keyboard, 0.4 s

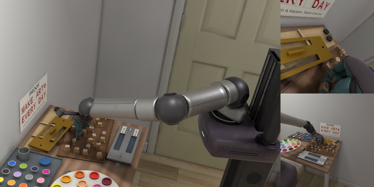R -123 978 1269, 0 100 1, -25 -1 97, 5, tips 15 32 124, 16 61 125, 6 43 74, -10 40 65, -21 39 59. Base. Camera 1005, 7 51 86, 99 -14 0

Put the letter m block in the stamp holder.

> d4 r24 w2 q2 x5 thumb 0 1 0 middle 0 0 -4 ring 0 0 -3 little 1 0 -2
